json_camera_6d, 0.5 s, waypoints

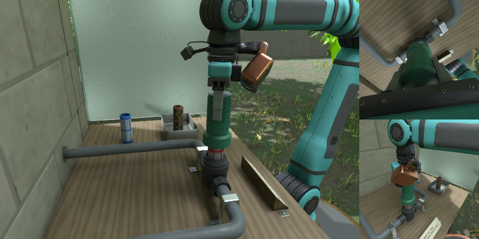R 94 -22 587, 0 92 39, 22 -38 90, 55. Camera 452, 0 -92 -38
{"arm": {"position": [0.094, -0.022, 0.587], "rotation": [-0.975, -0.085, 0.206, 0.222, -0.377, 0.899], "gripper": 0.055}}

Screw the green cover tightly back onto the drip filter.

{"arm": {"position": [0.094, 0.021, 0.605], "rotation": [-0.975, -0.085, 0.205, 0.222, -0.375, 0.900], "gripper": 0.045}}
